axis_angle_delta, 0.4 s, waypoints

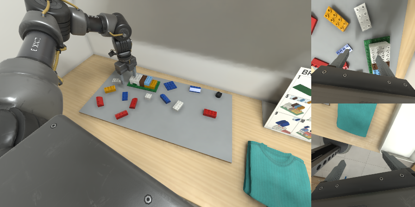R 313 -408 284, 0 0 -100, 61 -79 0, 110. L 547 494 88, 0 0 -100, 99 -16 0, 79. Base. Head 32 51. Camera 115 41 605, 53 33 -78, 53 -85 0

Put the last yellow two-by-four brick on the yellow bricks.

right position: 0.0 -0.1 0.0
left position: -8.1 8.4 -2.0; rotation: -0.02 0.01 -1.00 24.0
base: 0.0 0.0 0.0
